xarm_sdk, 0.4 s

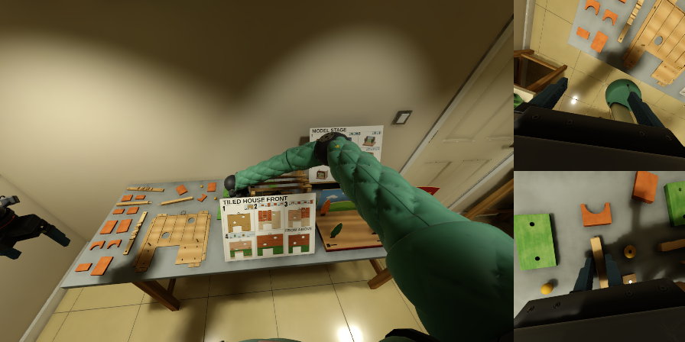R 855 18 0, 38 -22 -90, 2 -97 24, 22. L 442 620 295, 0 0 -100, 23 -97 0, 110. Base. Camera 146 0 806, 75 -7 -65, -9 -100 1
right.set_servo_cartesian([855.3, 17.8, -0.5, 164.8, -21.4, 7.1])
right.set_gripper_position(168)
left.set_servo_cartesian([441.6, 620.0, 294.7, -179.9, -0.1, 13.2])
left.set_gripper_position(850)
base.move(0.0, 0.0, 0.0)

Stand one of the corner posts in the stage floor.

right.set_servo_cartesian([855.3, 18.4, 1.5, 164.8, -21.5, 7.1])
right.set_gripper_position(1)
left.set_servo_cartesian([441.7, 620.1, 294.6, -179.9, 0.0, 13.2])
base.move(0.0, -0.1, 0.0)
